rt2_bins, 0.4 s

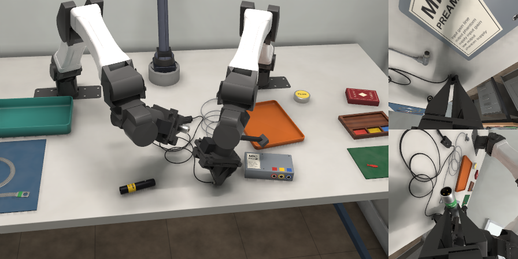R 399 -11 110, -25 82 -51, -48 36 80, 19. L 498 83 13, 10 -36 -93, 96 26 0, 9. Camera 1312 -139 819, -78 15 -61, 15 99 4

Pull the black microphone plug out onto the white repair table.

0 128 128 128 128 128 128 225 129 128 128 128 127 128 176
